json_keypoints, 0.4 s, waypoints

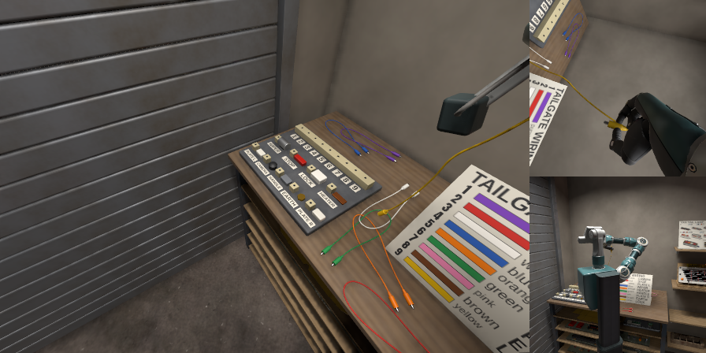R 427 -269 1384, 16 -88 -46, 98 17 0, 1, tips 17 34 107, 18 56 108, 6 45 62, -10 43 55, -22 42 51. Base. Head 13 47. Camera 130 13 1480, 66 15 -74, 22 -97 0
{"arm": {"points": [408.7, -163.9, 1438.9, 416.9, -270.9, 1384.0, 437.9, -267.1, 1384.1], "thumb": [16.9, 34.3, 106.8], "index": [18.5, 55.9, 108.3], "middle": [6.4, 45.3, 62.5], "ring": [-10.1, 43.0, 55.4], "little": [-22.1, 42.3, 50.5]}, "base": [0.0, 0.0, 0.000], "head": [0.227, 0.826]}

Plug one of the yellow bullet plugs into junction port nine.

{"arm": {"points": [406.6, -89.8, 1414.3, 398.3, -196.8, 1359.6, 418.3, -196.4, 1359.6], "thumb": [18.4, 43.7, 102.4], "index": [20.5, 45.9, 102.3], "middle": [6.5, 45.4, 62.4], "ring": [-10.6, 42.3, 55.9], "little": [-21.7, 42.3, 50.5]}, "base": [-0.2, 0.0, 0.000]}
